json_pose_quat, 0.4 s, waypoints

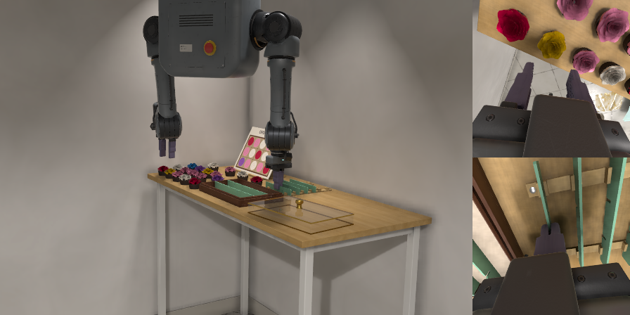R 348 -88 809, 0 0 -100, 89 -46 0, 2. L 323 444 887, 0 0 -100, -20 -98 0, 50. Base. Camera -1684 -1130 1299, 84 51 -16, 52 -85 1
{"right": {"position": [0.348, -0.088, 0.809], "rotation": [0.000, 0.855, 0.518, 0.001], "gripper": 0.002}, "left": {"position": [0.323, 0.444, 0.887], "rotation": [0.001, -0.995, 0.100, 0.002], "gripper": 0.050}, "base": [0.000, 0.000, 0.000]}

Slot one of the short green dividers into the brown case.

{"right": {"position": [0.347, -0.083, 0.845], "rotation": [0.000, 0.864, 0.503, 0.002], "gripper": 0.000}}
